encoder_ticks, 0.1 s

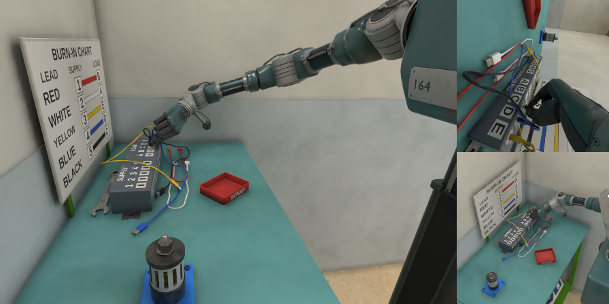R joints 38 65 -51 59 -30 54 16, 608 -429 903, 84 8 -53, -9 100 2, 0, tips 15 40 124, 16 55 125, 7 45 63, -10 43 56, -22 42 51. Torso joints 738. Base. Camera 516 367 1194, -17 -91 -39, -98 17 4
2479,2791,1471,2725,1712,2663,2229,0,15,40,124,16,55,125,7,45,63,-10,43,56,-22,42,51,738,0,0,2048

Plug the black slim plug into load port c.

2479,2788,1470,2721,1711,2664,2228,0,20,63,114,21,31,113,7,45,63,-10,43,56,-21,41,51,738,0,0,2048
